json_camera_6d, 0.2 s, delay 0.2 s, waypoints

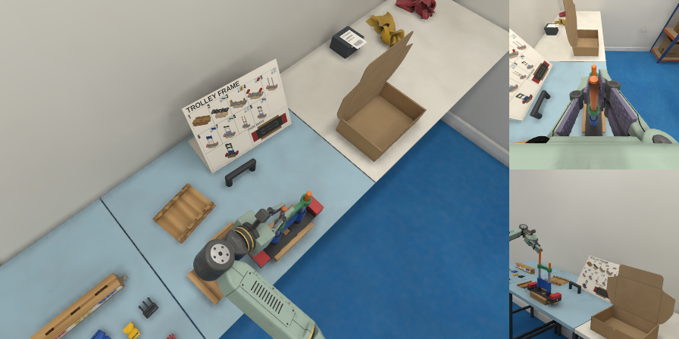R 72 110 817, 64 -31 70, 68 66 -32, 14. Base. Camera 1142, 3 -46 -89
{"arm": {"position": [0.072, 0.110, 0.817], "rotation": [0.365, -0.681, -0.634, 0.677, 0.662, -0.321], "gripper": 0.014}, "base": [0.000, 0.000, 0.000]}

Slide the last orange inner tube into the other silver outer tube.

{"arm": {"position": [0.069, 0.140, 0.873], "rotation": [0.375, -0.681, -0.629, 0.677, 0.665, -0.315], "gripper": 0.006}, "base": [0.000, 0.000, 0.000]}
